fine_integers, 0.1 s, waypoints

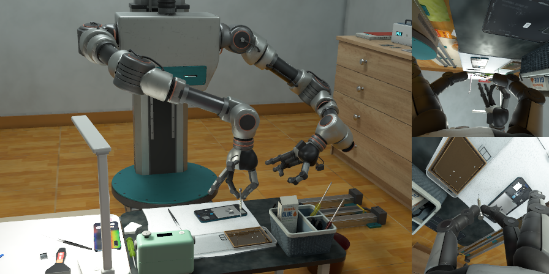R 561 132 110, 2 -2 -100, -60 -80 0, 0, tips 0 -10 144, 23 87 141, 0 7 146, -23 87 141. L 451 319 95, 9 -72 -69, 99 12 0, 39, tips 0 29 129, 23 -103 129, 0 -28 131, -23 -99 132. Camera 1861 -316 748, -92 24 -32, 24 97 2
56129,13188,10992,29686,-9964,361,0,0,-1015,14446,2303,8715,14117,0,677,14586,-2303,8716,14116,45126,31942,9546,16225,18350,-6918,3920,0,2911,12866,2303,-10276,12902,0,-2779,13067,-2303,-9925,13214

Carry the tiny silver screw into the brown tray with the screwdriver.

60978,11966,10992,28959,-13224,682,0,0,1460,13065,2303,8689,14133,0,-3233,11627,-2303,8690,14133,45084,31964,9541,16208,18332,-6833,4000,0,2897,12955,2303,-10311,12921,0,-2847,13098,-2303,-10282,12861
